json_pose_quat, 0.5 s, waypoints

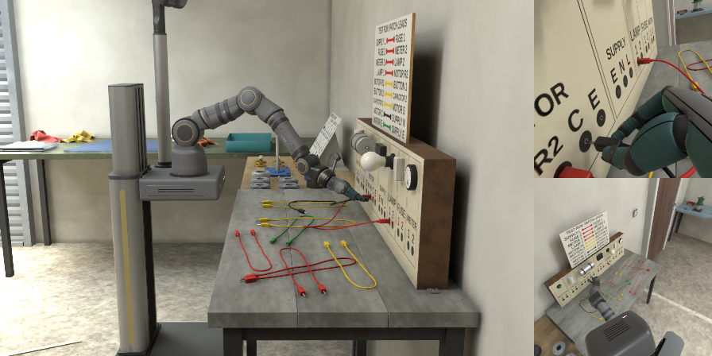R 649 -286 78, 84 -3 -54, -3 -100 0, 0, tips 13 29 104, 13 48 105, 4 34 54. Base. Camera 355 -1961 499, 0 98 -21, 100 0 0
{"arm": {"position": [0.649, -0.286, 0.078], "rotation": [0.008, 0.877, -0.015, 0.481], "gripper": 0.000, "thumb": [0.013, 0.029, 0.104], "index": [0.013, 0.048, 0.105], "middle": [0.004, 0.034, 0.054]}, "base": [0.000, 0.000, 0.000]}

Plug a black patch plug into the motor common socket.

{"arm": {"position": [0.667, -0.284, 0.078], "rotation": [0.006, 0.877, -0.014, 0.481], "thumb": [0.014, 0.041, 0.100], "index": [0.015, 0.037, 0.101]}}
